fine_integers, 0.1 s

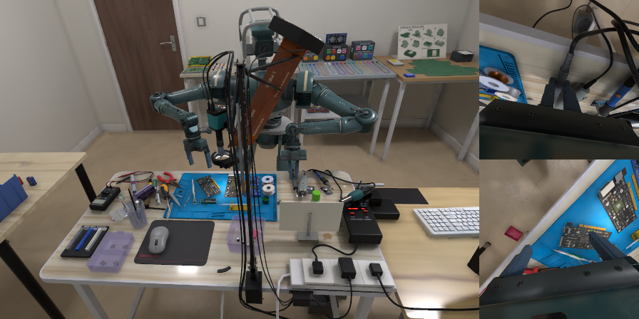R 418 -226 70, 15 15 -98, 36 91 20, 110. L 376 201 17, 49 10 -87, -20 98 0, 16. Base. Camera 1395 255 771, -81 -24 -54, -25 97 -6
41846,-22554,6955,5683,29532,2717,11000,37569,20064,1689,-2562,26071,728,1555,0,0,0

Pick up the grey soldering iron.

41849,-22554,6957,5684,29531,2717,11000,37609,20090,1839,-2565,26084,731,0,-11,8,-1
